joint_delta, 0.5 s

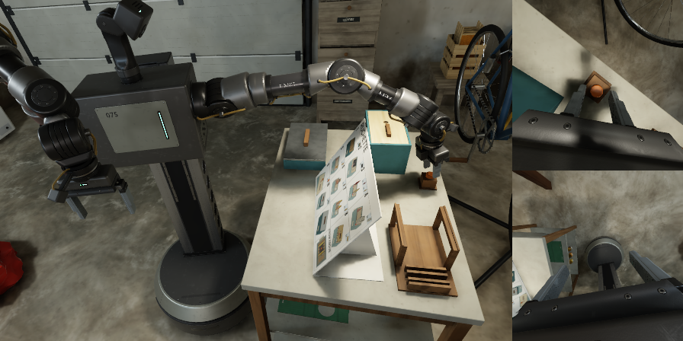R joints 149 -6 -133 101 -29 49 -159, 457 -9 310, 0 0 -100, 0 -100 0, 110. L joints -27 104 -40 48 -33 36 -6, 179 938 72, -4 24 -97, 99 16 -1, 42. Torso joints 726. Base. Camera 1011 381 846, -77 -3 -64, 4 99 -10

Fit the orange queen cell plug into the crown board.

L453485539492514492508500 B500500500
